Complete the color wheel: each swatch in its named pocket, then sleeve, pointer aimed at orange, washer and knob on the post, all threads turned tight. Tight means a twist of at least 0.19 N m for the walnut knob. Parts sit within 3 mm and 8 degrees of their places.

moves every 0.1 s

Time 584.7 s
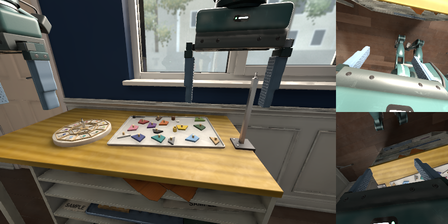C520 R525515304500600500402500521110e575478251 L437516304499600501598501479110e396488246 E513520

hold
E491503
E469510
E437520
E403530
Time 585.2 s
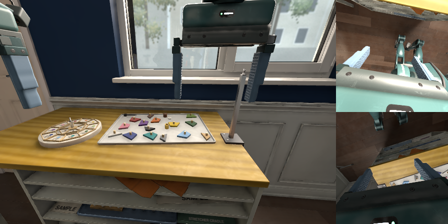C522 R517514306500600500401500512110e572478258 L430515297499600501599501489110e395487236 E507522

E374539
E356545
E351546
E358544
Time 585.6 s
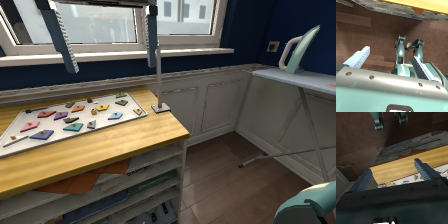C531 R479510305500600500406500465110e550474288 L405511258499600500593501536110e402484187 E480530

E379538
E410528
E446517
hold
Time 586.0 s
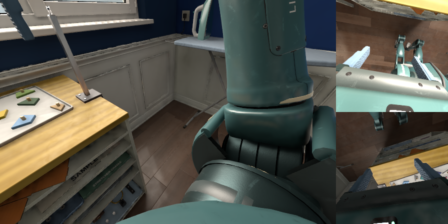C540 R443507286500600500436500423110e513471305 L402508208499600500564501577110e435480145 E450539

hold
hold
hold
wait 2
R500499500 L500499500
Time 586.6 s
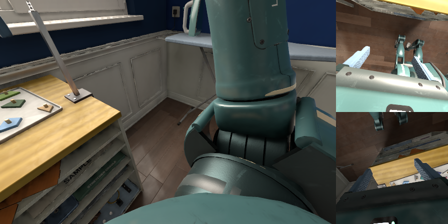C540 R441507284500600500439500421110e510470306 L403508205499600500561501579110e438480143 E448540

R500495500e500495500 L500495500e500495500
R500488500e500488500 L500488500e500488500
R500481500e500481500 L500481500e500481500
R500475500e499478499 L500475500e500477501
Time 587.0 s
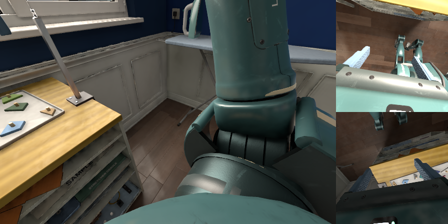C540 R441506284500600500439500421110e510470306 L403507205499600500561501579110e438480143 E448540

R500474500e499477499 L500474500e500476502
R500475500e499478499 L500475500e500477501
R500477500e500478500 L500478500e500478500
R500479500e500479500 L500479500e500478500
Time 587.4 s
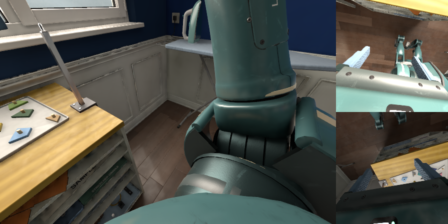C540 R441505284500600500439500421110e510471305 L403506205499600500561501579110e438480144 E448540

R500479500e500479500 L500478500e500478500
R500479500e500479500 L500478500e500478500
R500479500e500479500 L500480500e500479500
R500482500e501479501 L500482500e500480499
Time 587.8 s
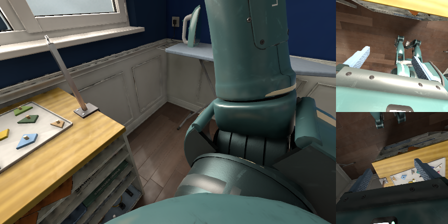C540 R441505284500600500439500421110e510470305 L403506205499600500561501579110e438479144 E448540

R500486500e501480502 L500486500e499482497
Re501488502 Le499489498
hold
hold
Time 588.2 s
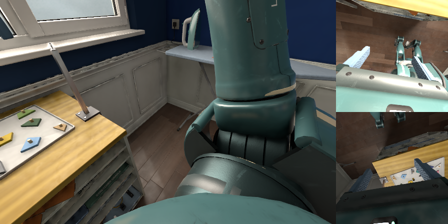C540 R441507284500600500438500421110e510470306 L403508205499600500561501579110e438480143 E448540

hold
hold
hold
B501500505
B503501513
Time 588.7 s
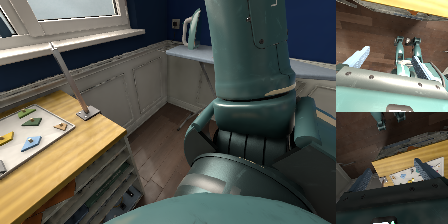C540 R441507284500600500439500421110e510470306 L403508205499600500561501579110e438480143 E448540

B506502523
B509503532
L499500500 B512504541
B514505550
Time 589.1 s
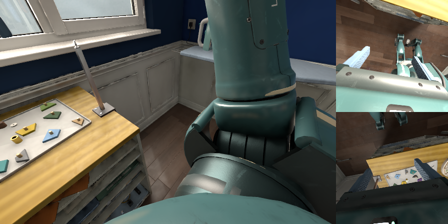C540 R441507284500600500439500421110e513470305 L403508205499600500561501579110e437480144 E448540

B515506558
B517506564
B519507571
B520507576
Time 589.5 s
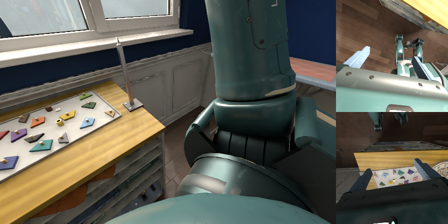C540 R441507284500600500439500421110e514470305 L403508205499600500561501579110e436480144 E448540

B521508580
B522508583
B522509584
B522509586
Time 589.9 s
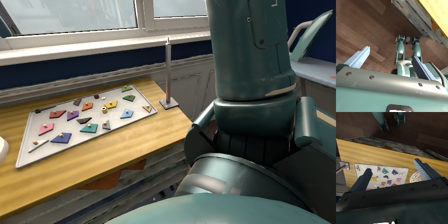C540 R441507284500600500439500421110e514470305 L403508205499600500561501579110e436480144 E448540

B522509585
B522508583
B522508581
B520508576
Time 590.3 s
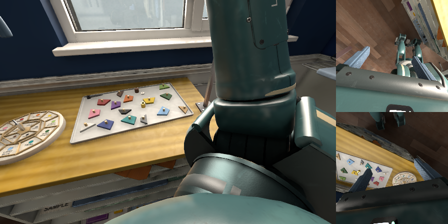C540 R441507284500600500439500421110e514470305 L403508205499600500561501579110e437480144 E448540

B519507572
B517506566
B516506560
B514505552
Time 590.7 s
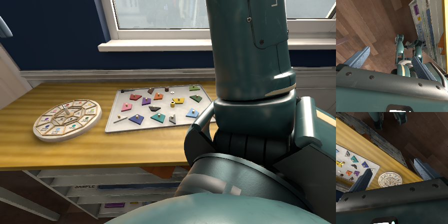C540 R441507284500600500439500421110e513470305 L403508205499600500561501579110e437480144 E448540

B512504543
B509503534
B506502525
B504501515
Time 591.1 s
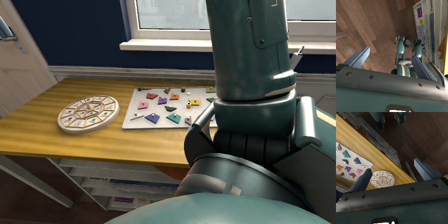C540 R441507284500600500439500421110e511470306 L403508205499600500561501579110e437480143 E448540

B502500506
hold
hold
hold
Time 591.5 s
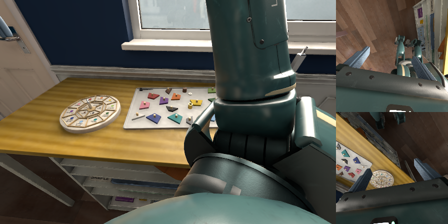C540 R441507284500600500439500421110e510470306 L403508205499600500561501579110e438480143 E448540

hold
hold
hold
R505507505500500500460
R511515510500500500460
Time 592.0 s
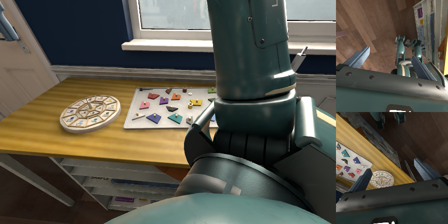C540 R442508284500600500439500421110e511471307 L403508205499600500561501579110e438480143 E448540

R519526519500502500460
R526536525500506500460e527512533
R531543529500513500460e529520543
R533546532500520500460e531524543
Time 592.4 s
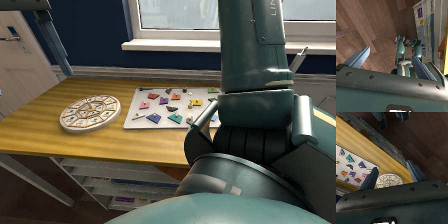C540 R453524295500600500429500430070e521476320 L403508205499600500561501579110e438480143 E448540

R534546533500527500460e533527539
R534547532500531500460e533531535
R535548532500533500500e535534532
R535548533500533499500e535539530
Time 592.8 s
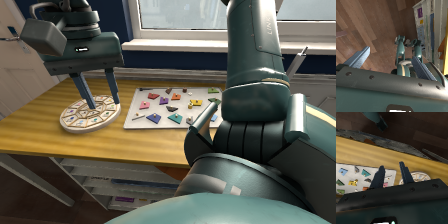C540 R468544309499600500406499467034e536488335 L403508205499600500561501579110e438480143 E448540

R534547532500532499500e535543527
R534547532500532500500e536547523
R535546533500533500500e540551518
R536544534500533500500e542554511
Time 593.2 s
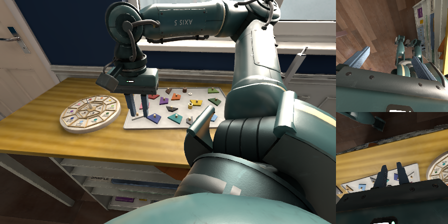C540 R480561321500600500400500507025e551508345 L403508205499600500561501579110e438480143 E448540

R539540537500534499500e546557503
R540534539500533499500e548559495
R543527542501532500500
R545521544501532500500
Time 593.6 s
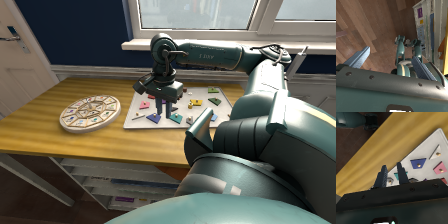C540 R499577339499600500418500557025e571532344 L403507205499600500561501579110e438480143 E448540

R547513545501533499500
R548507546500533499500e529535475
R549502547500533500500e525522475
R549500547500532500500e522508478
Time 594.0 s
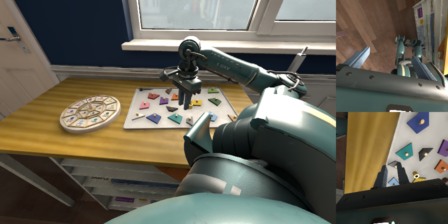C540 R519581358499600499453500588025e584549333 L403508205499600500561501579110e438480143 E448540

R550499548501533499500e518497482
R549499548501533499500e513490487
R548498548501532500500e510485491
R548498549500533500500e504489497
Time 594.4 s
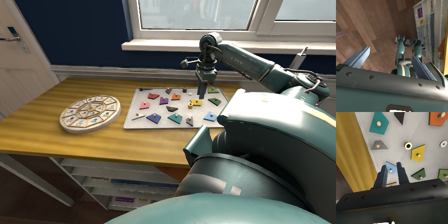C540 R540580377500600500499500600025e591546327 L403508205499600500561501579110e438479143 E448540

R547498548500532500500e498495503
R547498549501532500500e495496506
R548501548501528500500e491494511
R547504547501523500500e487494515
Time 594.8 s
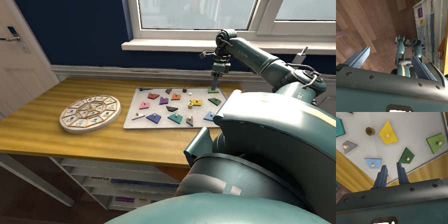C540 R560581396500600499541501591025e589544329 L403508205499600500561501579110e438480143 E448540

R540512542501514500500
R532518534501506500500
R519520522501502500500
R506517510
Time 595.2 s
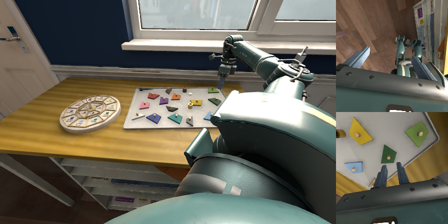C540 R572589407500600499551501586025e584542334 L403508205499600500561501579110e438480143 E448540

R498510504
hold
R498500501
hold
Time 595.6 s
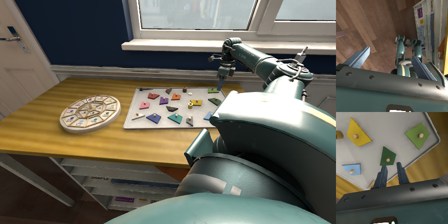C540 R572590408500600500550500587025e584542334 L403508205499600500561501579110e438480143 E448540

R499501499
R498505495
R497511491
R497521492
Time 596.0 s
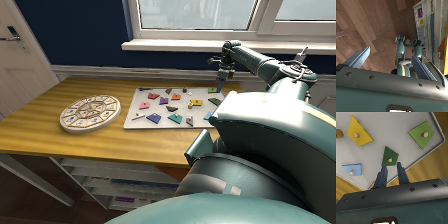C540 R571593406500600500550500587025e586542333 L403508205499600500561501579110e438480143 E448540

R498529494
R498531497
R499527499
R500520500
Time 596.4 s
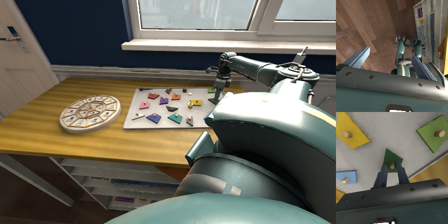C540 R570605404500600500550500587025e587543332 L403508205499600500561501579110e438480143 E448540

R500513501
R500505501
R500501500
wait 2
R500501500500500500475
R500500500
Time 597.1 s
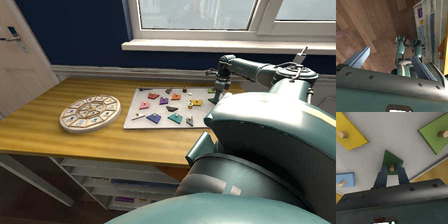C540 R570607405500600500550500587025e586542332 L403508205499600500561501579110e438480143 E448540

Re500504499
hold
hold
hold
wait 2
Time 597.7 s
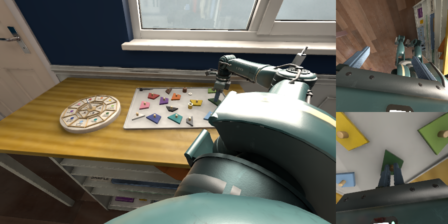C540 R570607405500600500550500587010e586544332 L403508205499600500561501579110e438480143 E448540

R500491500
R498480499
R489468497500498500500
R477463494500495500500
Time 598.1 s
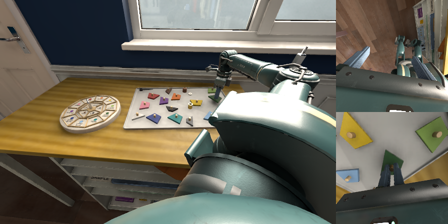C540 R569600404500600500549500587010e587543331 L403508205499600500561501579110e438480143 E448540

R459468491500487500500
R445478487500479500500
R438489485500473500500
R437495485499471500500
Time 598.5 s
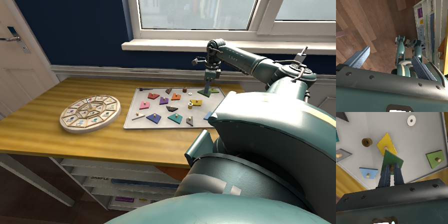C540 R548590399500600501524499597010e585542334 L403508205499600500561501579110e438480143 E448540

R436499485499470500500
R436500485500469500500
R436500485500469501500
R437500486500470501500
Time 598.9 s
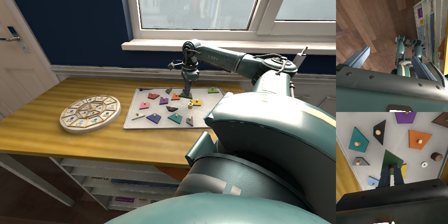C540 R525590394501600500486500599010e576539341 L403508205499600500561501579110e438480143 E448540

R436500485500470500500
R435500485500469500500e461490520 Le501500500
R436500485500469500500e459488518
R437499486500470501500
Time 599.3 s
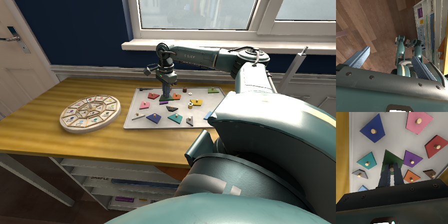C540 R498590388500600500445500583010e560535349 L403508205499600500561501579110e438480143 E448540

R437500485500470500500
R436500485500469500500
R437499485500470500500
R435500485500469501500
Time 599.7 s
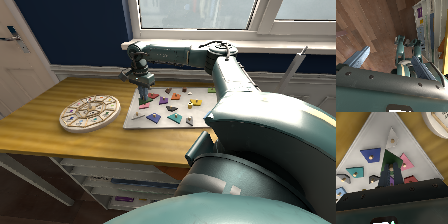C540 R468589381501600500411501546010e538533354 L403508205499600500561501579110e438480143 E448540

R437500485500470501500
R436500485500470501500
R436501485501473500500
R437504486501476500500
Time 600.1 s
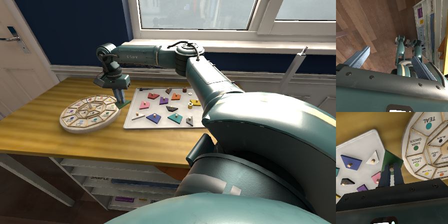C540 R442590374500600500400500506010e513533352 L403508205499600500561501579110e438480143 E448540

R444508487501485501500
R453512489500493501500
R472516494
R487516498
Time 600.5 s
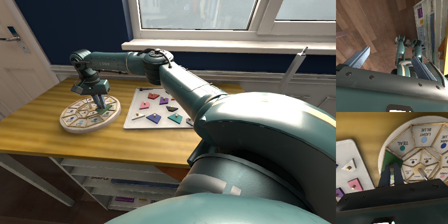C540 R422594369500600499400500491010e493536344 L403508205499600500561501579110e438480143 E448540

R498510501
hold
hold
hold
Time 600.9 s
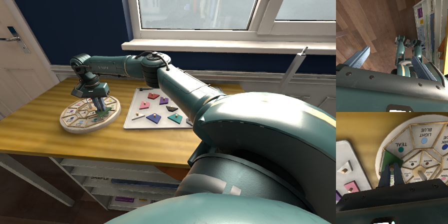C540 R422597370500600500400500492010e492537344 L403508205499600500561501579110e438480143 E448540

R504506504
R507511507
R507514506
R503513503
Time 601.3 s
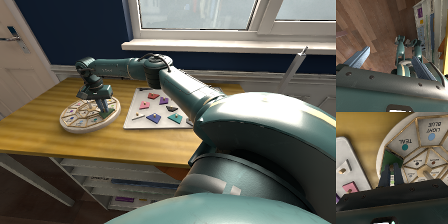C540 R424601372500600500400500492010e494539345 L403508205499600500561501579110e438480143 E448540

R501512500
R501510501
hold
R500507501
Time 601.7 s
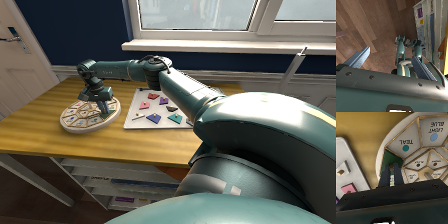C540 R424603372500600500400500492010e493540345 L403508205499600500561501579110e438480143 E448540

hold
hold
R500504500500500500515
R500501500
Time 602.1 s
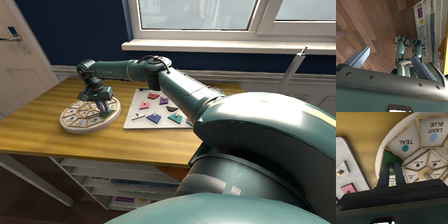C540 R423603371500600500400500491019e493540345 L403508205499600500561501579110e438480143 E448540

hold
R502500500
R501494500
R500488500
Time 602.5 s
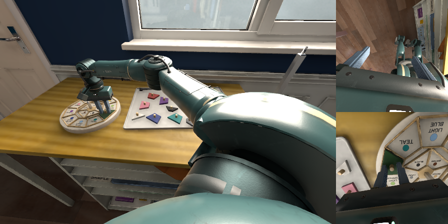C540 R424602371500600500400500492025e493540345 L403508205499600500561501579110e438480143 E448540

R500482500
R500482500
R500485500e500490500
R499490500e500492499
